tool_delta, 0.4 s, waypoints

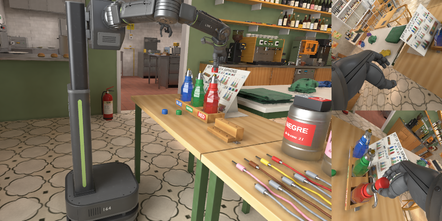R 263 94 1159, 0 100 -1, 29 1 96, 27, tips 13 17 104, 20 57 105, 5 56 105, -9 36 47, -18 35 43. L -6 -81 1775, 0 100 -1, -100 0 5, 44, tips 13 -11 104, 20 -68 106, 6 -67 105, -9 -34 56, -18 -33 50. Base. Camera 1123, 1 28 96, 100 -5 0

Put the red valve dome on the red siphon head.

R500500511499500500486t501516496i499492498m500492497r501499501l501499500 L499501500500501500500t500500500i500500500m500500500r500500500l500500499 B500500500
